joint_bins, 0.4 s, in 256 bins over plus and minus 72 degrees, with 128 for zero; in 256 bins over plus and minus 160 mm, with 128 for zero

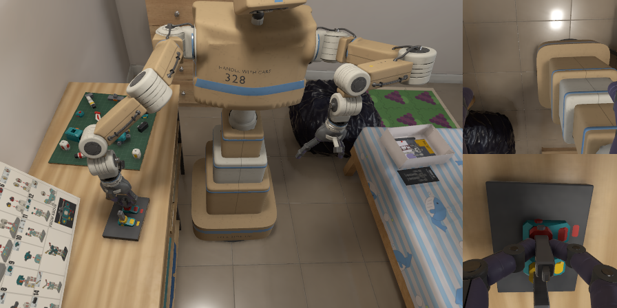R joints 102 2 128 76 58 18 109, 433 -444 847, 1 6 -100, 14 99 6, 6, tips 0 -9 144, 0 13 145. L joints 115 32 -99 117 -84 19 -95, 345 220 997, 0 0 -100, 0 -100 0, 126, tips 0 75 146, 0 -74 147. Torso joints 497. Base. Camera 943 -171 1784, -61 9 -79, 6 100 7

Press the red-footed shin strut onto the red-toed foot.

126 129 129 125 127 127 129 0 128 128 128 128 128 128 128 128 128 127 128 128 127 255 128 128 128 128 128 128 128 128 128 128
